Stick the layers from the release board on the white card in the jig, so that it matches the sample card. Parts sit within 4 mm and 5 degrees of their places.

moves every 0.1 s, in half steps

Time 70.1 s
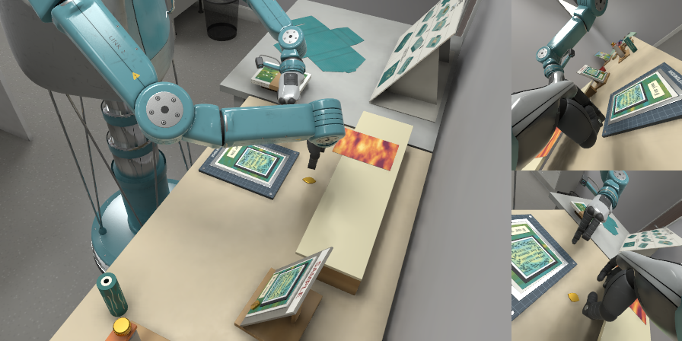C547 R543672422500600500529500596016t517525607i517569607m506544574e471613387 L528675451499591459502541591000t521456580i517452625m506457574e494617548

R491560502500478500500
R500552502500484502500
R502532500500490502500
R500514500500496500500
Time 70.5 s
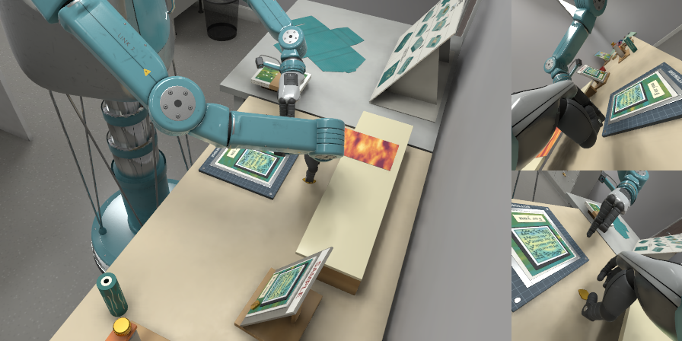C547 R543682422499600500519500598017t517524606i517569608m506544574e474614394 L528675451499591459502541591000t521456580i517452625m506457574e494617548

hold
hold
hold
hold
R502512498
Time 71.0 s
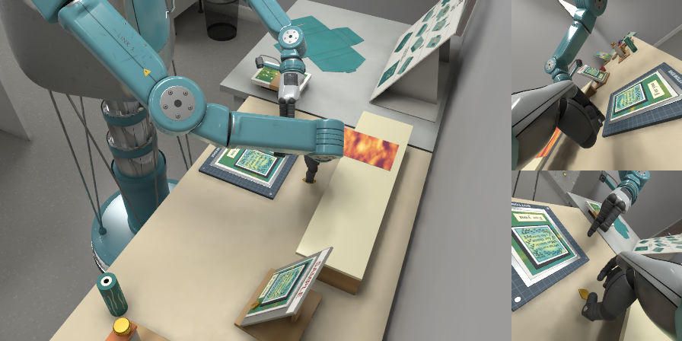C547 R543682422500600500519500598017t517524606i517569608m506544574e474614394 L528675451499591459502541591000t521456580i517452625m506457574e494617548

R505524497
R507534497
R506540499
R502536498
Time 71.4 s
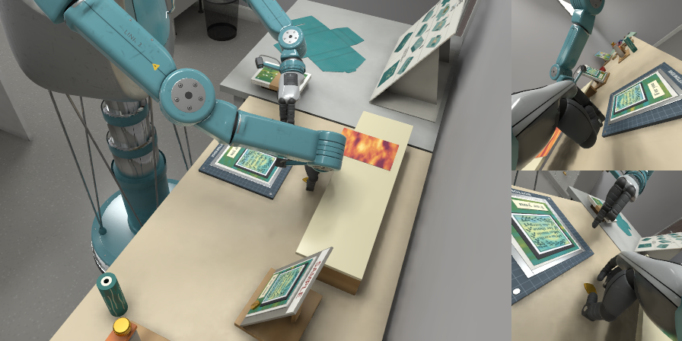C547 R544689422500600500519500598017t517524606i517569608m506544574e478614400 L528675451499591459502541591000t521456580i517452625m506457574e494617548

R500524498
R500512500
hold
hold
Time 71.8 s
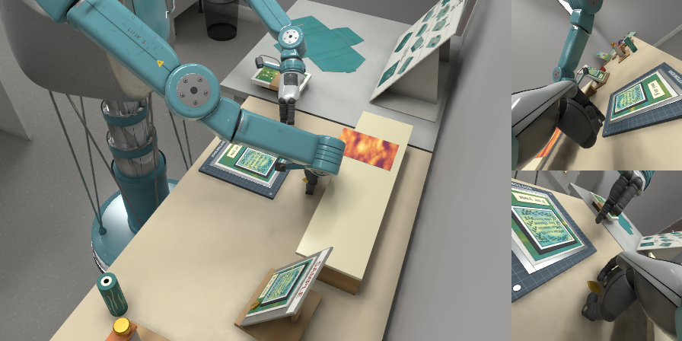C547 R544692422500600500519500598017t517524606i517569608m506544574e480613403 L528675451499591459502541591000t521456580i517452625m506457574e494617548

Rt500502501i501497500
Rt500504501i501495500
hold
Rt500504500i500495500
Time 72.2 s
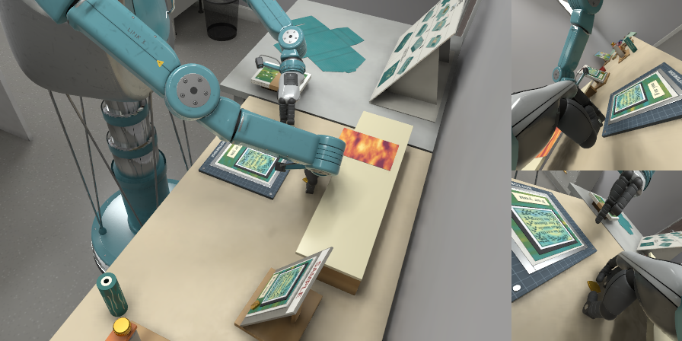C547 R544692422500600500519500598012t518527607i518565608m506544574e480613403 L528675451499591459502541591000t521456580i517452625m506457574e494617548

Ri500495500
Ri500495500
Rt500502500i501495500
Rt500503500i500497500
Rt500501499i500499499m500500499
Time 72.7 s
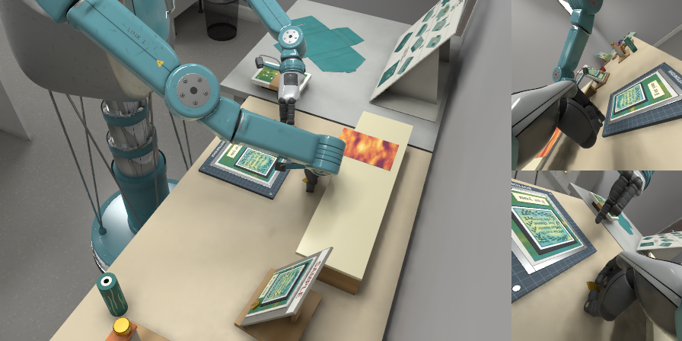C547 R544691422500600500519500598007t517530607i518560608m506544574e480613403 L528675451499591459502541591000t521456580i517452625m506457574e494617548

Rt500502498i500498498m500500497
hold
R500502500t501503499i501496499m500500497
Rm500500497
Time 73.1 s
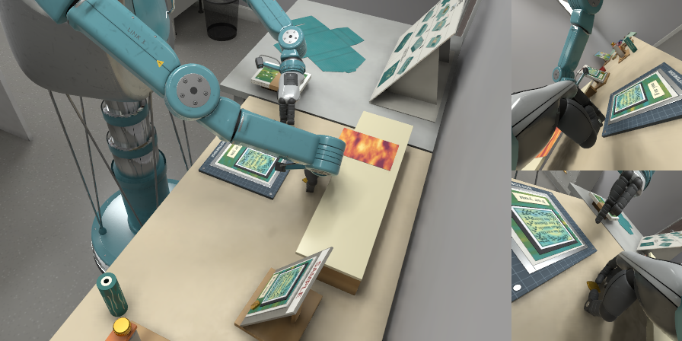C547 R544691422500600500519500598007t518531606i518561608m507544571e480613403 L528675451499591459502541591000t521456580i517452625m506457574e494617548

Rm500500497
R500502500t500503498i501495498m500500497
Rm500500497
Rm500500497 Lt500500502i500497501
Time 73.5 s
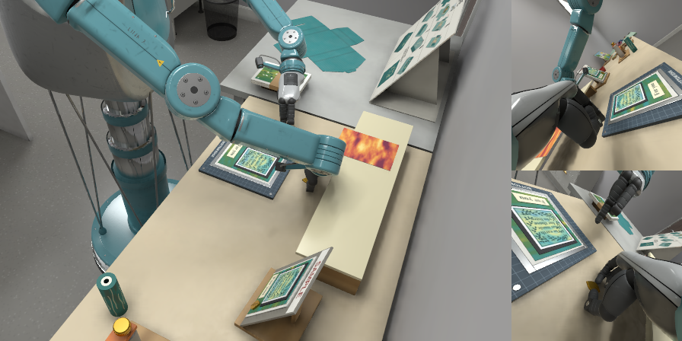C547 R544691422500600500519500598006t518531607i519561608m507544568e480613403 L528675451499591459502541591000t521456580i517452625m506457574e494617548

Rm500500497 Lt499501515i498483504
Rm500500497 Lt497517537i498468504
Lt495545541i498452499
Lt496552527i500462497
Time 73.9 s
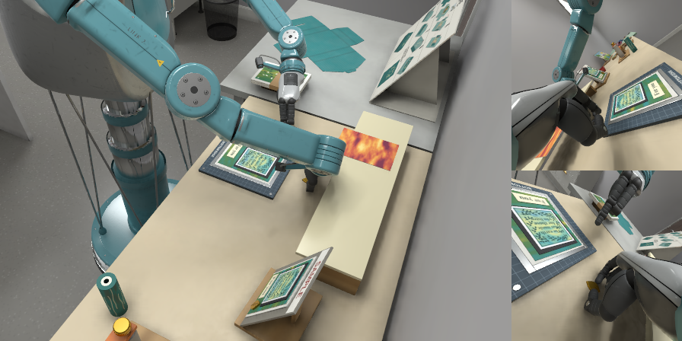C547 R544691422500600500519500598006t518531607i519561608m507544564e480613403 L528675451499591459502541591015t518470616i515422629m506457574e494617548

Rt500503498m500501499 Li500475496
Lt499520498i500486496
Lt499508498
hold
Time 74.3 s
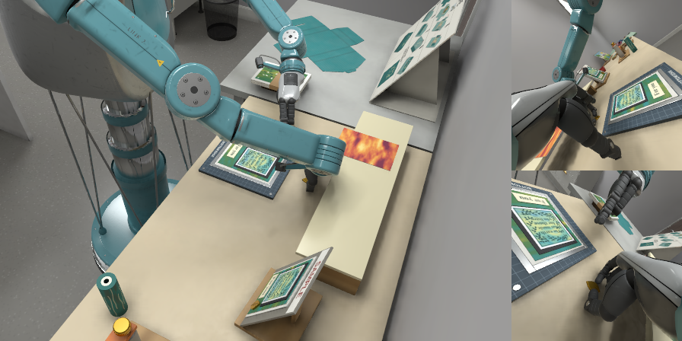C547 R544691422500600500519500598007t518531607i519561608m507545563e480613403 L528675451499591459502541591068t515510623i515397625m506457574e494617548

Lt500502500i500497499
hold
R500500500 L500500502t500490502i500505501
R500494500 L496496509t500484501i500511501
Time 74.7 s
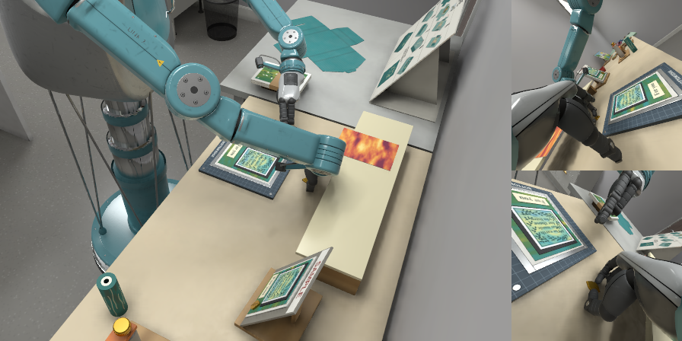C547 R544691422500600500519500598007t518531607i519561608m507545563e480613403 L528675451499591459502541591069t515511623i515397624m506457574e494617548

R500488500 L492490519502502500500t500485501i500512501
R498482500 L482482537504504501500t500489500i500508500
R496474501 L475476552504506499500t500489500i500509499
R493460505502502500500 L470470567506506499500t500487500i500510500
